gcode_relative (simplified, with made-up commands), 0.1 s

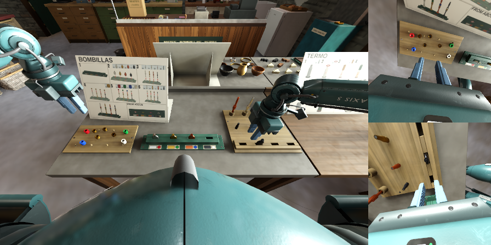R 386 -271 92, 0 0 -100, -100 0 0, 24. L 421 377 190, 0 0 -100, 0 -100 0, 30. Base. Head 0 50. Camera 106 0 492, 64 0 -77, 0 -100 0

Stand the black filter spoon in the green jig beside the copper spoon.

T1 G91 G1 X-1.2 Y-13.4 Z-1.9
